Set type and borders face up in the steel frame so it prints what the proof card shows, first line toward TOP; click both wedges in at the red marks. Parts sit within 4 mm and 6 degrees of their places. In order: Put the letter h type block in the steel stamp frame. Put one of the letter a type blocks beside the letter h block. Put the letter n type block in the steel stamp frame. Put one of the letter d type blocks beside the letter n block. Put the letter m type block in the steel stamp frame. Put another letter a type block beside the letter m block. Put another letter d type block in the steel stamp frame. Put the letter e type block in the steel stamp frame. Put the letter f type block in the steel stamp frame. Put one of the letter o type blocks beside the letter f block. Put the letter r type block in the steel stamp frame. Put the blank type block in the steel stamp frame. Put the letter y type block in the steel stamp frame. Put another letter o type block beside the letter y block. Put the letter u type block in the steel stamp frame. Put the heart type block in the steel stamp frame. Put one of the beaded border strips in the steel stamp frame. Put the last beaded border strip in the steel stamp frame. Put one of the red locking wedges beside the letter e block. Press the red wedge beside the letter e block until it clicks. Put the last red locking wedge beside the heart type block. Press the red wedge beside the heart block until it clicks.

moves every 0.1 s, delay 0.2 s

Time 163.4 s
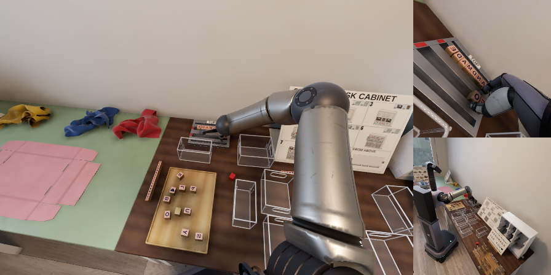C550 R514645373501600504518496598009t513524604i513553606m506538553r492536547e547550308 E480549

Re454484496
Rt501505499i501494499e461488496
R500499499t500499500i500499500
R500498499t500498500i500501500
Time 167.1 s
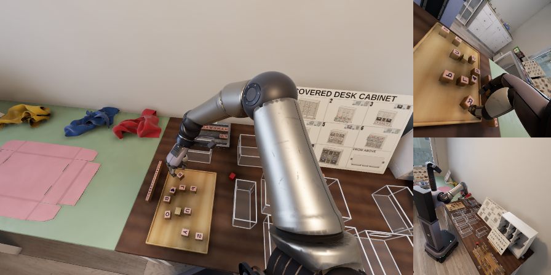C550 R471638325498600497433497425018t512518604i512560605m506537562r492534555e523545308 E480549

R499516500
R499515499
R499512499
hold
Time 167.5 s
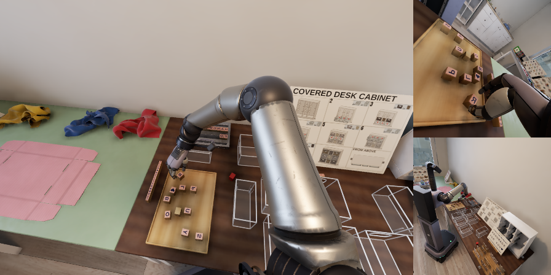C550 R471642326498600497433497425018t512518604i512560605m506537562r492534555e522548308 E480549

hold
hold
R500500499
hold
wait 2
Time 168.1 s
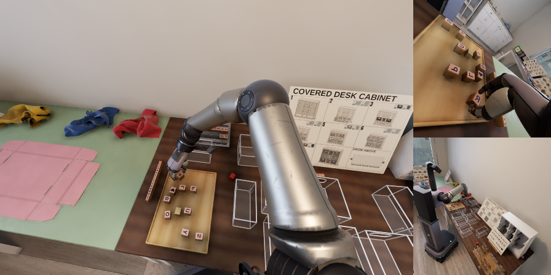C550 R471645325498600497433497425018t512518604i512560605m506537562r492534555e522550309 E480549

Rt500504500i500496500
Rt500505500i500495500
Ri500495500
Rt500504500i500495500
Rt500504500i501495500
Rt501500500i500498500
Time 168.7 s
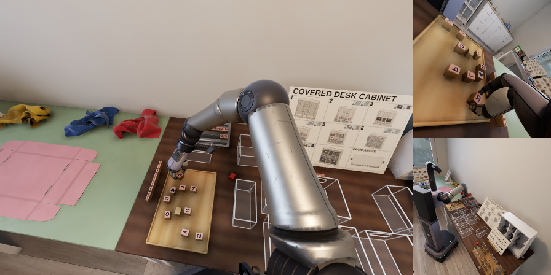C550 R471645325498600497433497425010t512523605i512555606m506537562r492534555e522550309 E480549

Rt501504499i501495499
Rt501509498i501491497m500500498r500500498
R500498499t501512497i502489496m500500497
R500490499r500500497
R500479499t501512497i502489497m500500497
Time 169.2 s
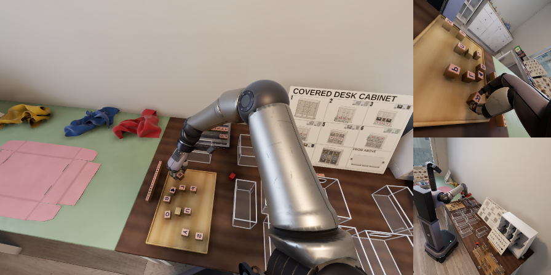C550 R471645325498600497433497425009t513523605i513554605m506537561r492534554e522550309 E480549

R499462499r500500498e503475490
R500449500m500500497r500500498e505467485
R501444501500502500500r500500498e508465483
R503448504500507500500e512468484
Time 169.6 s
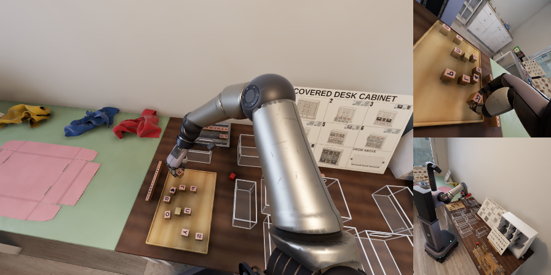C550 R471638325498600498433497426009t513524605i513553605m506537558r492534552e523546308 E480549

R508463510499517500500m500500498r500500498e517476487
R514479518499529500500
R520491527499541500500
R524496533500551500500m500501498r500501498
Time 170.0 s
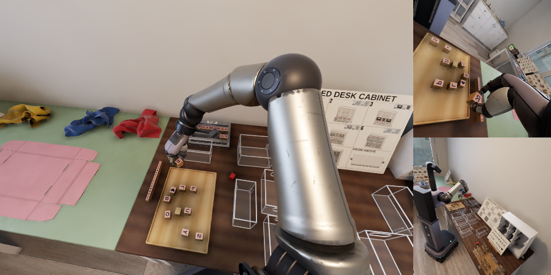C550 R472623328497600498426497433009t513524605i513553605m506537555r492534550e526536303 E480549

R527498537500556500500
R528499538500559500500
R528499539500559500500e519488488
R528499539501560500500r500501499e512488489
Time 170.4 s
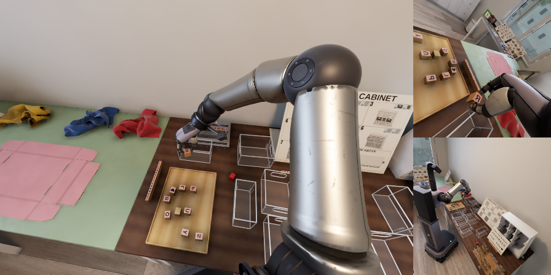C550 R480622338496600499402496480009t513524605i513553605m506538553r492535548e535532300 E480549

R528499539501560499500
R529500539500560499500
R529500539500560499500
R528500539500560500500
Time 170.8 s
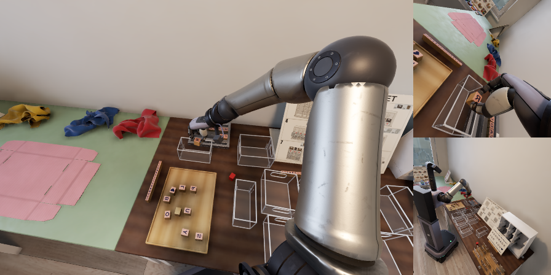C550 R489622351496600501411496545009t513524605i513553605m506538553r492536547e540528297 E480549

R527501539501559499500
R527504538501558499500
R523511534501551499500
R520519528501543499500
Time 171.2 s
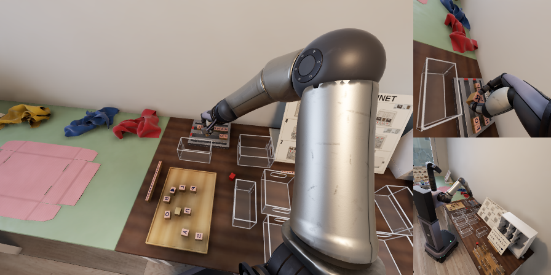C550 R498622363498600502457498590009t513524605i513553605m506538553r492536546e535526295 E480549

R514527523501534499500
R509536517501525500500
R503540511501517500500
R500536505
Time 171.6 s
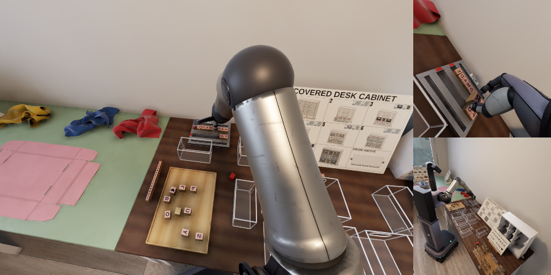C550 R506629372500600502504498600009t513524605i513553605m506538553r492536546e512530296 E480549

R500526502
hold
hold
hold
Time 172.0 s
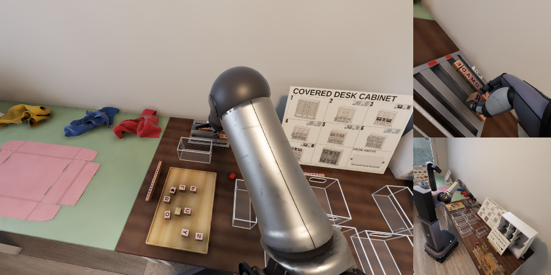C550 R507640375500600503515497599009t513524605i513553605m506538553r492536546e508540301 E480549

hold
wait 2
R501500499500501500500
R502502498500502500500
R504503498
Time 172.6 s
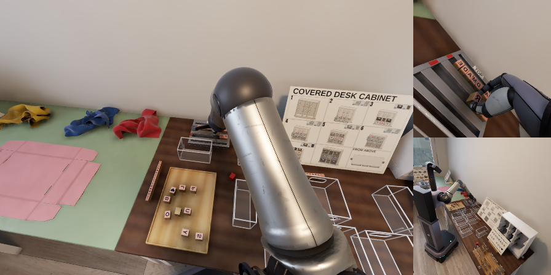C550 R507640375500600503514497599009t513524605i513553605m506538553r492536546e510540302 E480549

R504504498
R505505499501501500500
R504505499
R503506499
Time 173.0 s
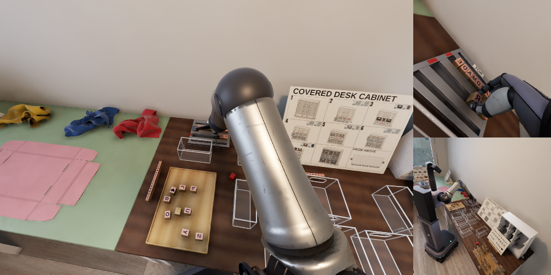C550 R508641375500600503516497599009t513524605i513553605m506538553r492536546e511541303 E480549

R502506499
R501506499
hold
hold
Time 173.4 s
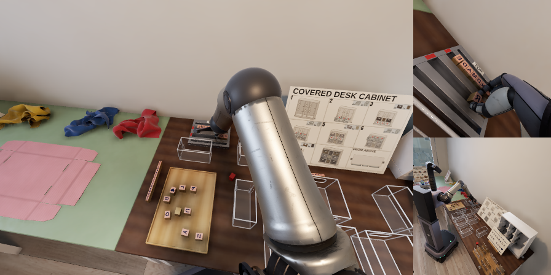C550 R509643375500600504517496599009t513524605i513553605m506538553r492536546e514542304 E480549

hold
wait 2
R499499499t501507498i501493498
Rt500501500i500499500
R499498499t500499500i500501500
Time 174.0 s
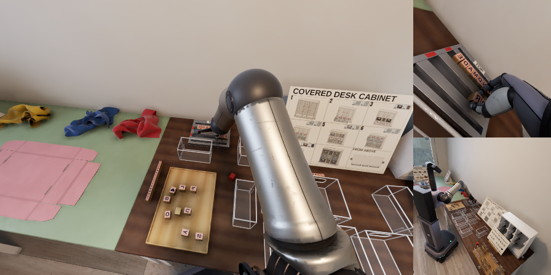C550 R509644375500600504517496599009t513524605i513553605m506538553r492536546e515543305 E480549

R500496499t500497500i500502500
R500488499t500496500i500503500
R499478498t500495500i500505500m500500501r500499501
R498469496499500499500t500497500m500499505r500499504
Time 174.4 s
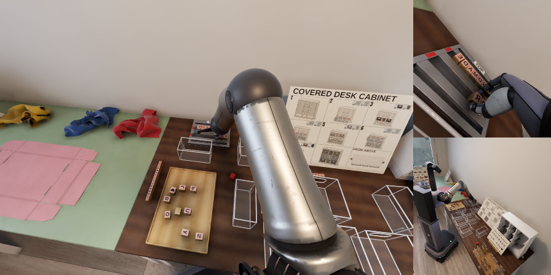C550 R509644374500600504517496599012t513522605i513556606m506538553r492536546e515542305 E480549

R497463494500500500500r500498505e469480476
R496460493m499500505r500498505e496473480
R492459485m499500505r500499505e517466481
R486463467r500500504
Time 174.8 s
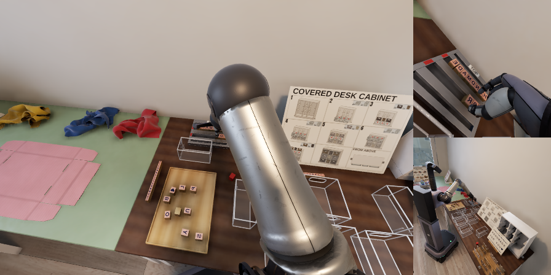C550 R509635374501600503516497599018t513518605i513560606m506537557r492534550e507538299 E480549

R478471448499500499500e494462461
R470481431e493464459
R466491422m500500501e497468461
R465497418500501500500
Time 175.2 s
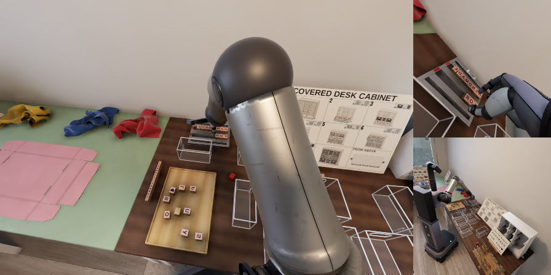C550 R504624364500600504517496599018t513518605i513561606m505537561r492533555e508527291 E480549

R465500417e497478465
R464500416e501482471
R463500416e505486478
R463500417e506490486
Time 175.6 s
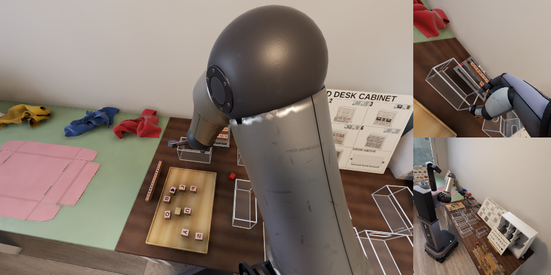C550 R493622339501600504518496598018t513518605i513561606m505537562r492534555e507517279 E480549

R464500418e505495494
R464500419499501500500e499500498
R468503426e493506506
R473510439e484513511
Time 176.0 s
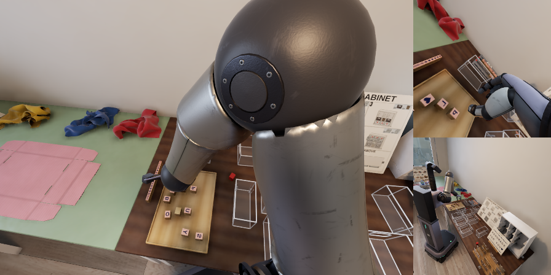C550 R481623313501600504518496598018t513518605i513561606m505537562r492534555e508514273 E480549

R481522457e477522521
R488536475e470531526
R493542488e471537531
R497538495e479537531
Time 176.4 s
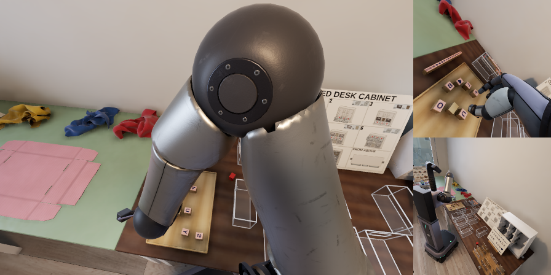C550 R473626295502600504519496598018t513518605i513561606m505537562r492534555e504517275 E480549

R499527498e489529526
R500515499e496518517
hold
hold
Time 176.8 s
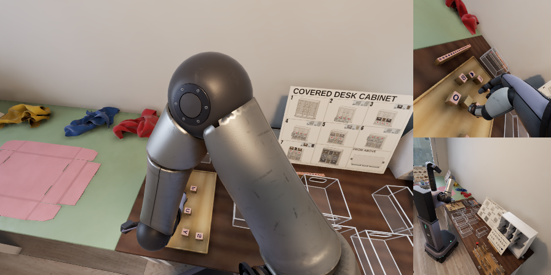C550 R472638292501600503519497598018t513518605i513561606m505537562r492534555e497528284 E480549

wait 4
R500500500
hold
hold
R500504501e499505504
R501508501e498510509
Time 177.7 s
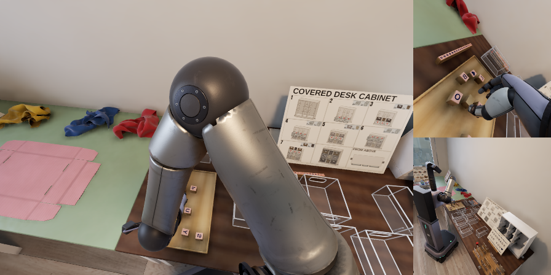C550 R472639293501600503519497598018t513518605i513561606m505537562r492534555e496530287 E480549

R501513501e497516513
R500516500e495519513
R500515500e495517510
R500512499
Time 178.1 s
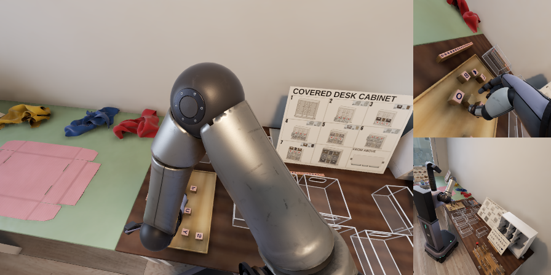C550 R473642293501600503519497598018t513518605i513561606m505537562r492534555e496532289 E480549

hold
hold
hold
R500500500
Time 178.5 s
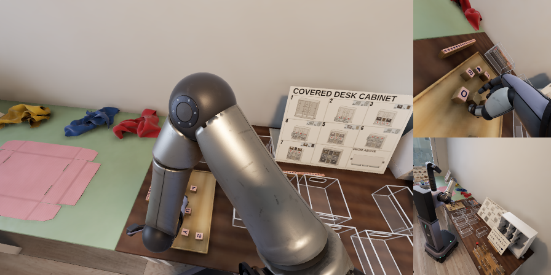C550 R473645293501600503519497598018t513518605i513561606m505537562r492534555e494537291 E480549

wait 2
Rt500505500i500494500
hold
Rt500505500i500494500
Rt500505500i500493500
Ri500493500
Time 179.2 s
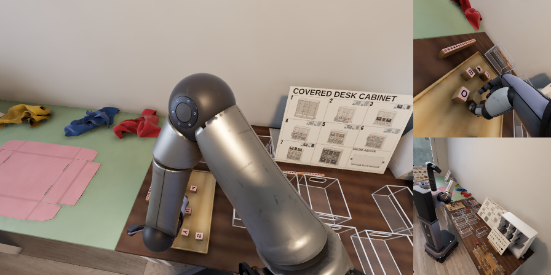C550 R473645293501600503519497598013t513521605i513557606m505537562r492534555e494537291 E480549

Rt500503499i500495498
Rt500508498i501491497m500500498r500501498
Rt501512496i502489495m500500497r500500497
R499494500t501513496
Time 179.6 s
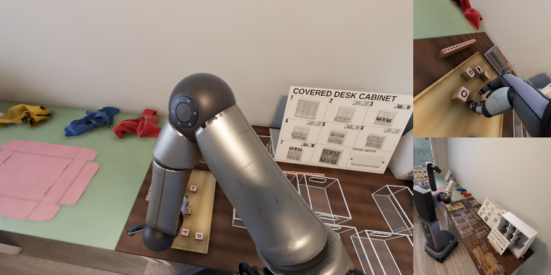C550 R473645293501600503519497598010t513522605i513554606m505537562r492534555e494537291 E480549

R500484500t501514496i502488496m500500497r500500498
R500468500m500500497r500500498
R500452499t501512497r500500498
R500442500
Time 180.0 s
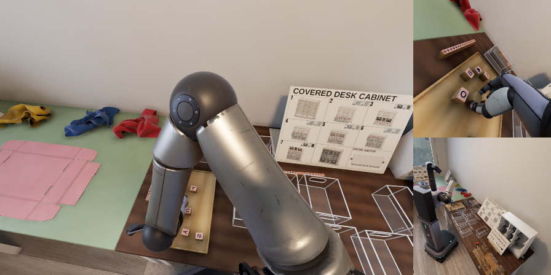C550 R473644293501600503519497598009t513523604i513553605m505537559r492534552e495536291 E480549

R501438502m500500497r500500498
R504447511
R509463525500500500500
R515480543m500500498r500501498
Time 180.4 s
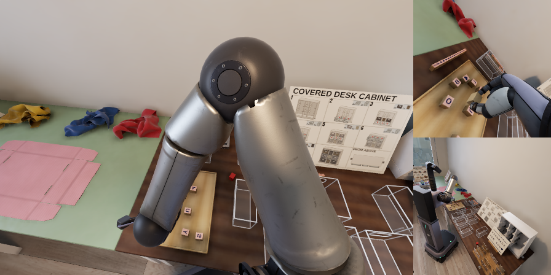C550 R473628293501600503519497598009t513523604i513553605m505537557r492534550e507524288 E480549

R521492560
R525497572501499500500
R528499579
R529499581501498500500m500501499r499501499
